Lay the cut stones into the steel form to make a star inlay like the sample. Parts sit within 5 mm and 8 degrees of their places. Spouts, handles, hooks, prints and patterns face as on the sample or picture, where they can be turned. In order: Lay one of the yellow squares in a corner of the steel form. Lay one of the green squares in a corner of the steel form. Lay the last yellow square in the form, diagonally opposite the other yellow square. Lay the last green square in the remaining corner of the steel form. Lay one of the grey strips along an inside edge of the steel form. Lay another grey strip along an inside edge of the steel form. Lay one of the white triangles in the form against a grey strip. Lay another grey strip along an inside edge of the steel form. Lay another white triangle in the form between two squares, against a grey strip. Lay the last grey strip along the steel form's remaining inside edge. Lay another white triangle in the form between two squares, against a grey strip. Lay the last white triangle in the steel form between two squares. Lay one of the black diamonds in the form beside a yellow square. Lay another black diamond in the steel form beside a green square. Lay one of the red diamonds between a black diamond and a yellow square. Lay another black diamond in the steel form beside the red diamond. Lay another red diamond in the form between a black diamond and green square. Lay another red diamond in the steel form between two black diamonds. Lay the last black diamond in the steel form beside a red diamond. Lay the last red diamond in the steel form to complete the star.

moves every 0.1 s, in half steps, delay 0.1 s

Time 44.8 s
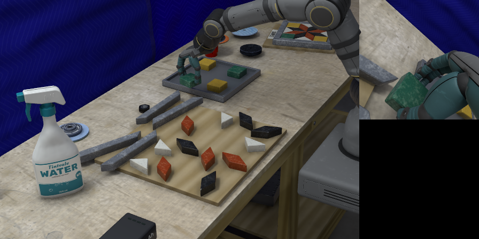C529 R502683639501600500431500572041t513511604i520565605m505565605e582614580

R489514609499478502500
R493518597502480501500
R496518579502484501500
R499514562502488501500
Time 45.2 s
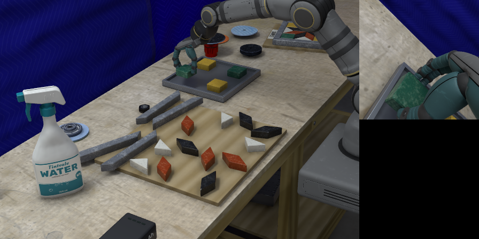C529 R499685658500600500422500562041t513511604i520565605m505565605e578622594

R500508540500492500500
hold
R501500506
R502500501500500503500
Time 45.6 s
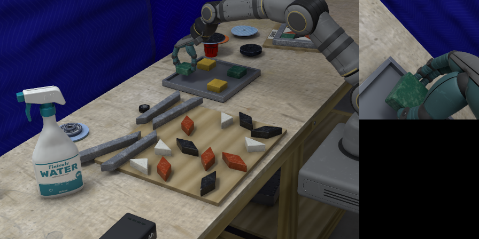C529 R499687665501600500419501558041t513511604i520565605m505565605e577625599

hold
hold
hold
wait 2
R501498498
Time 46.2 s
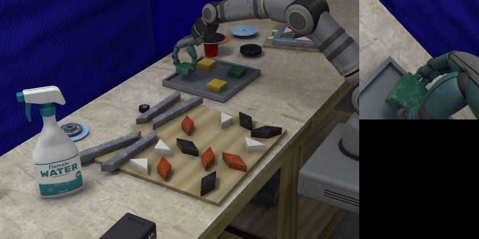C529 R499687665499600500419499558041t513511604i520565605m505565605e577625599

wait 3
R500506500498500499500
R500512497
R501520498
R501524498
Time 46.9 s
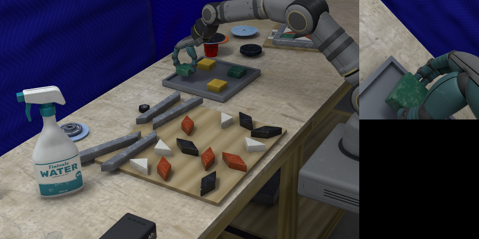C529 R499689665500600499419500559041t513511604i520565605m505565605e577625599

R502524501500498500500
R500520500t500518497i500490498
R500514500
R502510501
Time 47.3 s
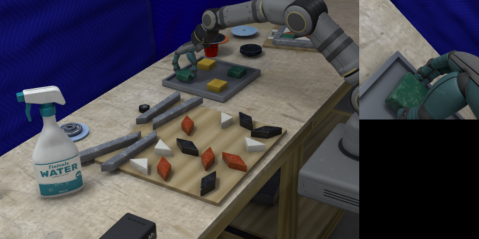C529 R499693664500600499418500558041t512511604i520565605m505565605e577626599

hold
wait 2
R500500500t501514498i499493499m499493498
Rt500505500i500498500m500497500
R500502500t500499500i500501500m500501500
